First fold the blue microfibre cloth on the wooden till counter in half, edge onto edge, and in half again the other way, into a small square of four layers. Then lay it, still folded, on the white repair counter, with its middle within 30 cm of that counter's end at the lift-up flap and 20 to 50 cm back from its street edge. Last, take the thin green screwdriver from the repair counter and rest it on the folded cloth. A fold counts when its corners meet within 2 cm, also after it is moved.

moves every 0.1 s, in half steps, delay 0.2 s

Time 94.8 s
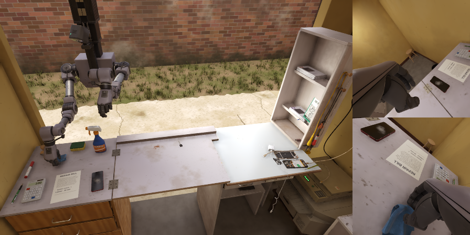C535 R303763494494595531516532407024t515527624i522566625m505566625r489540566l473537560e299716582 L399669497500600500499500600025t515474625i522433626m505433625r489460566l473463559e388676577

R500498500
hold
hold
R500498500
R500490500496498500500
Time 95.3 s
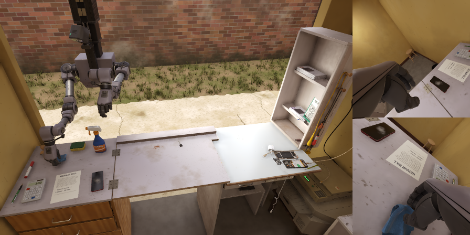C535 R303763494494595531516532407024t515527624i522566625m505566625r489540566l473537560e299716582 L399669497500600500499500600025t515474625i522433626m505433625r489460566l473463559e388676577

R500480500489498498500
R500474500486500497500
R500470500484502498500t500498500i500502500m500502500
R499462498483500496500t500496500i500504500m500504500
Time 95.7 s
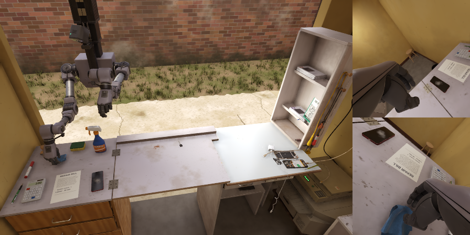C535 R303759494495597525517526405024t515527624i522566625m505566625r489540566l473537560e299719584 L399669497500600500499500600025t515474625i522433626m505433625r489460566l473463559e388676577

R501458497483500496500
R500458496484500498500
R500464496487500499500i500501500
R501478497491500499500
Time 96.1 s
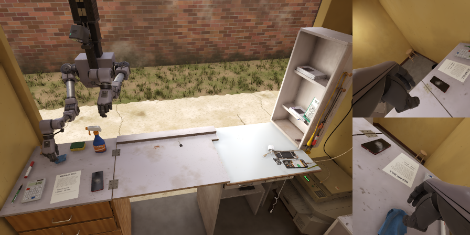C535 R304752493497599515517515403031t515524624i523570625m505570625r489540566l473537560e299722587 L399669497500600500499500600025t515474625i522433626m505433625r489460566l473463559e388676577

R502492499497500499500
hold
R500500500
Ri500501500
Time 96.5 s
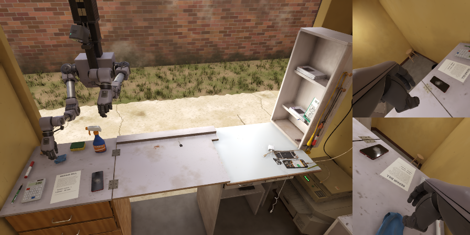C535 R304748493498600509517510402032t515523624i523570625m505570625r489540566l473537560e300723588 L399669497500600500499500600025t515474625i522433626m505433625r489460566l473463559e388676577

Rt515505500i501511501m500505502r500500501
Rt539524493i503535497m500523504r500499515l500500506
Rt550544478i506559482m500557496r499525547l499507527
Rt536559462i506556474m500570479r494576547l492543543
Rt501560457i504536476m500552477r492598518l484578523
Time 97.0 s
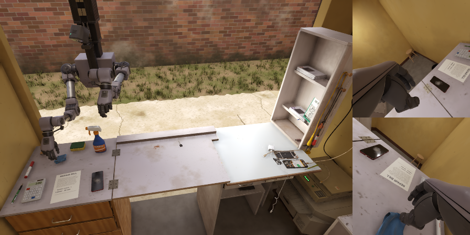C535 R304748493498600510517510402039t543536622i525594625m505586629r489538576l473537564e300723588 L399669497500600500499500600025t515474625i522433626m505433625r489460566l473463559e388676577

Rt485540470i502514487m500527480r492580484l484576496
Rt490515489m500505496r497529486l492537487
Rt497499502i499494507m500491507r499506495l498508494
Rt499485510i496464526m500452521r503475514l502493505
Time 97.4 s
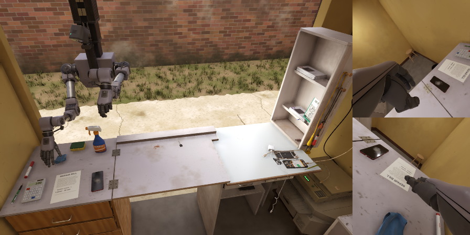C535 R304748493498600510517510402029t559601576i530641599m505650606r481639604l457615592e300723588 L399669497500600500499500600025t515474625i522433626m505433625r489460566l473463559e388676577

Rt489473512i493430529m500410501r506432512l508465513
Rt476461507i492420517m500412467r508408478l515430495
Rt468457497i495445502m500445452r505430452l514432465
Rt474469493r502470453
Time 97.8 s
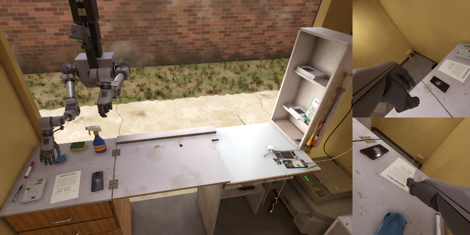C535 R304748493498600510517510402000t552583587i524591628m505577621r485590620l462593603e300723588 L399669497500600500499500600025t515474625i522433626m505433625r489460566l473463559e388676577

Rt485483496
Rt492495495i500502501m500499494r500500492l500499493
R496502501t493497496i500502501m500500496l500500495
R481506507502500493500t493497495
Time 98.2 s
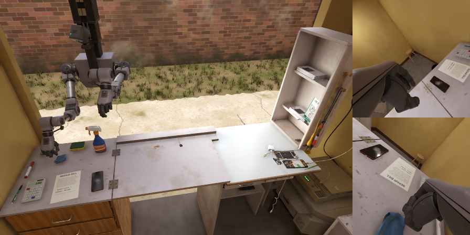C535 R304748493498600510517510402000t530548586i520542623m505543578r489540569l473537565e300723588 L399669497500600500499500600025t515474625i522433626m505433625r489460566l473463559e388676577

R463512514505500485500t493497496
R444516521507500478500t493497495i501507503
R438518524508500476500t494497496
R442518522509500477500t494497496
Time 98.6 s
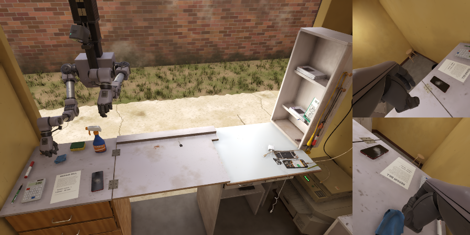C535 R299750495505599512518511402000t530546586i520537620m505543574r489540566l473537560e292726589 L399669497500600500499500600025t515474625i522433626m505433625r489460566l473463559e388676577

R455514517506500483500t494497497
R474508510505502490500t494497496i501509504
Rt494497496
R500500500499500498500
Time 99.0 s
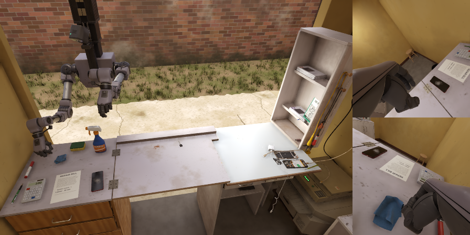C535 R290753499518597516520513403000t530545585i520537620m505543574r489540566l473537560e281729590 L399669497500600500499500600025t515474625i522433626m505433625r489460566l473463559e388676577

Rt496499497
Rt499500498i500504501
Rt498501498
Rt497501499
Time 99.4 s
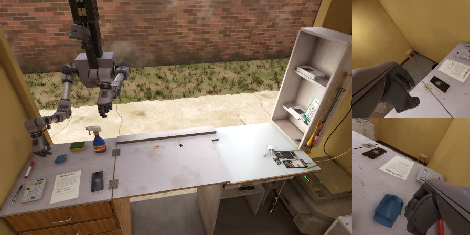C535 R288753499520597516520513403000t525542581i520545624m505543574r489540566l473537560e279729591 L399669497500600500499500600025t515474625i522433626m505433625r489460566l473463559e388676577

R502502499t499501499i500503501
R507502497t500501499 B500500498
R513500495500498500500t500501499 B499500495
R517498494500496500500 B499501492
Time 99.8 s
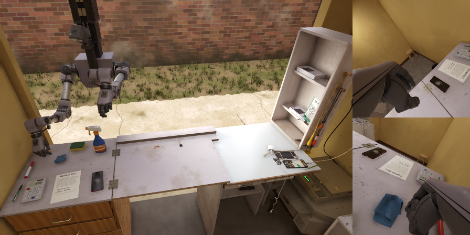C535 R289753499520597516519513403000t523542581i520545624m505543574r489540566l473537560e280729591 L399669497500600500499500600025t515474625i522433626m505433625r489460566l473463559e388676577

R523500493500496500500 L500500500 B499501489
R530500490500494500500t500501499 B500501487
R534500488500494500500 B500501485
R538500486500494500500 B499502483
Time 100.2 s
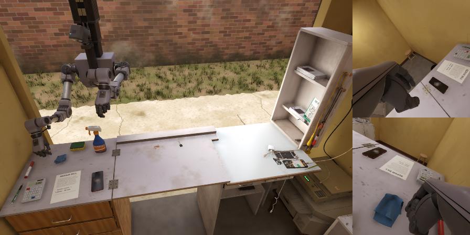C535 R289753499520597516519513403000t522543581i520545624m505543574r489540566l473537560e281728591 L396669496500600500501500600025t515474625i522433626m505433625r489460566l473463559e386676576

R541500484500492500500 B499502481
R545500484500492500500 B499502480
R547498483500492500500 B499502479
R549498483500490500500 B499502477
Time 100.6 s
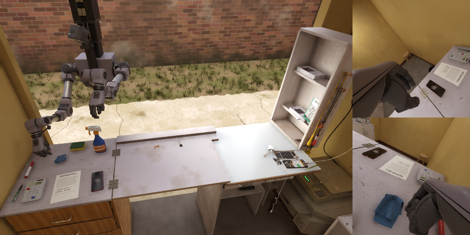C535 R289753499520597517520513403000t522543581i520545624m505543574r489540566l473537560e283725591 L388669494500600500506500600025t515474625i522433626m505433625r489460566l473463559e382676574

R552502483500490500500 B499502476
R553500481500490500500 B499502476
R556500481500490500500 B499502475
R555500483498490501500 B499502476
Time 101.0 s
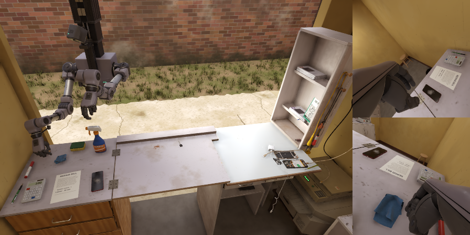C535 R289753499520596517520513403000t522543581i520545624m505543574r489540566l473537560e286720592 L376669491500600500514500599025t515474625i522433626m505433625r489460566l473463559e376676571

R553500483498490501500 B498502476
R551500483500492500500 B498502477
R549500483500492500500 B499502477
R545500485500492500500 B499502479
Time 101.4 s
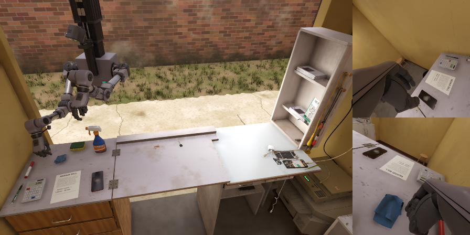C535 R289753499520597517520513403000t522543581i520545624m505543574r489540566l473537560e287716593 L366669490500600500520500598025t515474625i522433626m505433625r489460566l473463559e371676570

R542498483500492500500 B499501481
R540500487500494500500 B499501482
R533500488500494500500 B500501484
R528500491500494500500 B500501487
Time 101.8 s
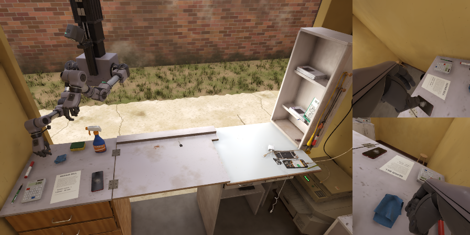C535 R289753499520597517520513403000t522543581i520545624m505543574r489540566l473537560e287709593 L355669489500600500526500597025t515474625i522433626m505433625r489460566l473463559e365676568

R524498492 B499501490
R518500494500498500500 B499501491
R512500496500498500500 B500501494
R506498498
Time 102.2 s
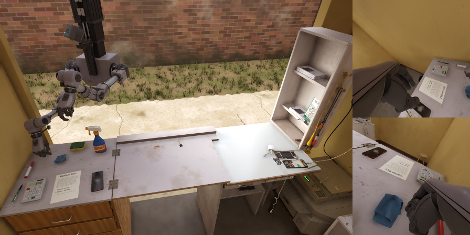C535 R289753499520597517519513403000t522543581i520545624m505543574r489540566l473537560e287706593 L348669488500600500530500595025t515474625i522433626m505433625r489460566l473463559e362676568

R503498497
hold
hold
hold
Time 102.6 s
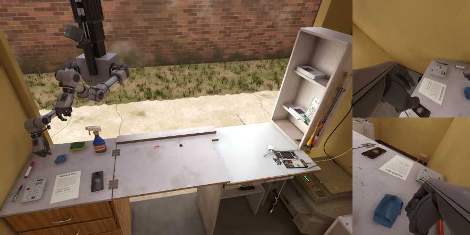C535 R289753499520597517519513403000t522543581i520545624m505543574r489540566l473537560e287706593 L347669488500600500530500595025t515474625i522433626m505433625r489460566l473463559e361676568

L490522500500508500500t500497500i500503500m500502500
L480546501500518500500t500494500i499506500m500505500
L467574504500526500500t500494500m500505500
L461588503500532500500t500494500i499506500m500505500
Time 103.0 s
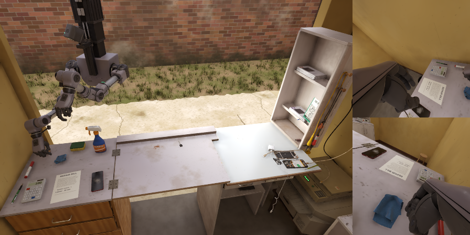C535 R289753499520597517519513403000t522543581i520545624m505543574r489540566l473537560e287706593 L346672488500600500534500594023t515472625i522434626m505434625r489460566l473463559e361680568

L455600505500536500500t500494500i499506500m500505500
L457598504500538500500t500495500i499506500m500505500
L454602504501538502500t500494500i499507500m500506500
L456604502501538502500t500494500i499506500m500506500
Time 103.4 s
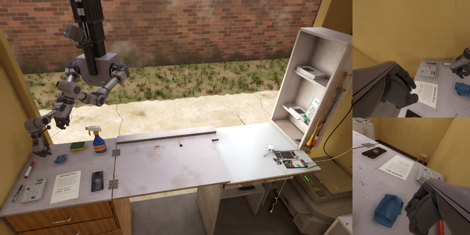C535 R289753499520597517519513403000t522543581i520545624m505543574r489540566l473537560e287706593 L339687489501600500552500586010t515466625i521441626m505440626r489460566l473463559e360688571

L455604505500538500500t500494499m500506499
L455604505500538500500i500504499m500502499
L455600505500536500500t501490497i499506497m500503498r500500498l500500499
L458598506498534501500t501491497r500500497l500500497
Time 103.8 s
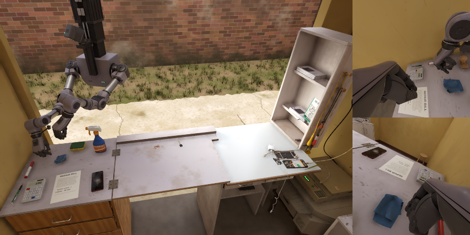C535 R289753499520597517519513403000t522543581i520545624m505543574r489540566l473537560e287706593 L329711490501600500576499566000t515459625i521447626m505448625r489460566l473463559e359699575

L458596508498532501500t501495499i500503499m500501500r500500497
L460592511498528501500t501496499r500500497l500500497
L460588514498524501500r500500497l500499498
L465582518497520500500r500499498
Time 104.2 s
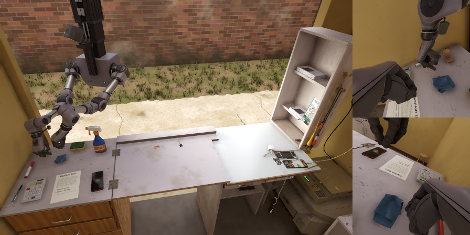C535 R289753499520597517519513403000t522543581i520545624m505543574r489540566l473537560e287706593 L320732491500600500589500545000t515457624i521447626m505448625r489460563l473462557e358701576

L467582519497518500500
L467580519497516500500
L473566517497512500500
L480552514497508500500t500497498
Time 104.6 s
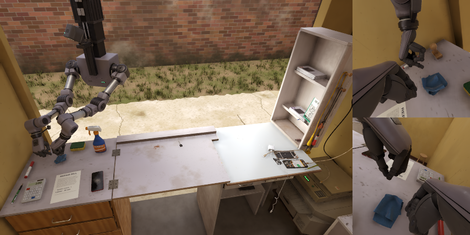C535 R289753499520597517519513403000t522543581i520545624m505543574r489540566l473537560e287706593 L313747494500600498594500533000t515457625i521447626m505448625r489459561l473462555e357703578

L489536509
L495524507500502500500t501496498
L497520505
L499518506t501495499i500505498
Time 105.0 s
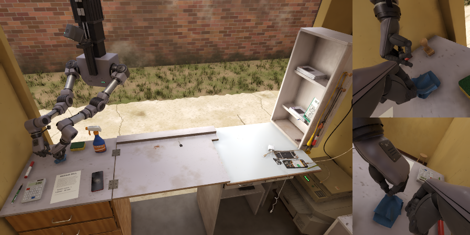C535 R289753499520597517519513403000t522543581i520545624m505543574r489540566l473537560e287706593 L309759497501600497596500527000t514458624i521448626m505448625r488459561l473462555e355704579

L499520508t501489497i499508497m500503498
L499520508t502483494i499510496m500506497r500499498l500499499
L498520507t503482493i499511496m500506497r500499497l500499498
L498516504m500506497
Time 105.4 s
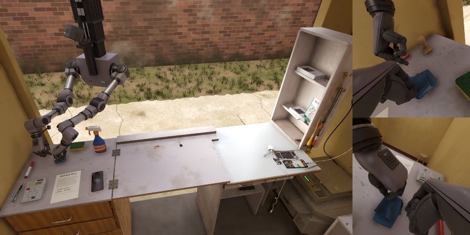C535 R289753499520597517519513403000t522543581i520545624m505543574r489540566l473537560e287706593 L309762499501600497596500527000t514458624i521449626m505449625r488459561l473462555e355705580

L500512503r500499497l500499498
Ll500499498
hold
hold
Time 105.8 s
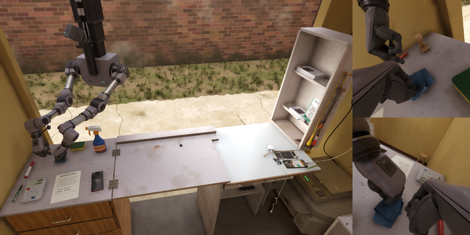C535 R289753499520597517519513403000t522543581i520545624m505543574r489540566l473537560e287706593 L308766500501600497596500527000t514455624i521448626m505450624r488458557l472460553e355706580

hold
R503518500
R506536501
R507544502
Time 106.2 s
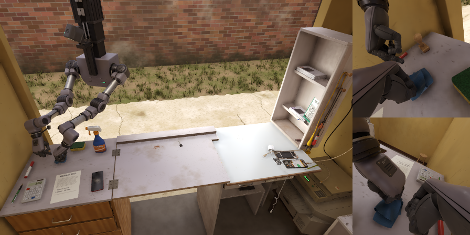C535 R289754499520597517519513403000t522543581i520545624m505543574r489540566l473537560e287706593 L308766500501600497596500527000t514455624i521448626m505450624r488457556l472460551e355706580

R506542501
R503532500
R501526502
R500520500
